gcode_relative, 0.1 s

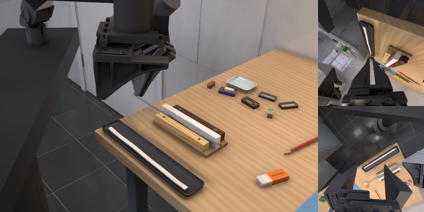R 334 -273 220, -6 4 -100, 2 100 4, 75. L 383 -74 85, 9 -81 -58, 64 49 -60, 9. Camera 400 -756 474, 4 85 -53, 100 -4 0

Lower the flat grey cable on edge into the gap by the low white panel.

T2 G91 G1 X2.5 Y6.4 Z-2.7 A-3.1 B4.2 C-0.5 S0.0
